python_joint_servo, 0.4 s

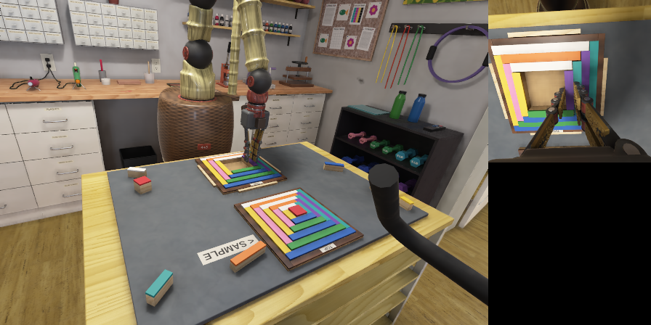R joints -17 7 45 105 -1 22 9, 441 127 919, 0 -1 -100, -17 99 -1, 18. Torso joints 309. Base. Camera 1253 -233 1322, -83 34 -44, 34 94 9
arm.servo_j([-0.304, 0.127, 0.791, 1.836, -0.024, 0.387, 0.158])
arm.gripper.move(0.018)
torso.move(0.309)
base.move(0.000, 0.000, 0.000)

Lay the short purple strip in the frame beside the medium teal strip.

arm.servo_j([-0.305, 0.131, 0.794, 1.833, -0.023, 0.383, 0.157])
arm.gripper.move(0.012)
